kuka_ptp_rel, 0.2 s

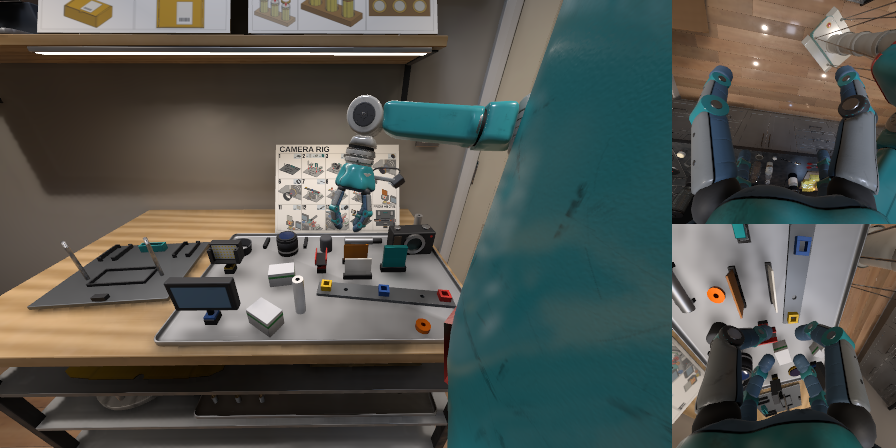R joints 6 66 -8 104 81 -88 -58, 357 -448 156, 1 26 -97, 24 94 25, 38, tips 0 -26 123, 25 0 123, 0 25 123, -25 0 123. L joints 157 90 -123 91 -52 115 -63, 324 425 626, 0 0 -100, 0 -100 0, 126, tips 0 73 123, 73 0 123, 0 -73 123, -73 0 123. Torso joints 664. Base. Head -55 28. Camera 128 -75 387, 51 -72 -47, -82 -57 0

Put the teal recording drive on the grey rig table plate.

R: PTP_REL {A1 -6.38, A2 1.66, A3 3.25, A4 2.24, A5 -2.70, A6 1.14, A7 -1.90}
R: GRIP(37.9)
L: PTP_REL {A1 0.00, A2 0.11, A3 -0.02, A4 0.18, A5 -0.03, A6 -0.07, A7 0.07}
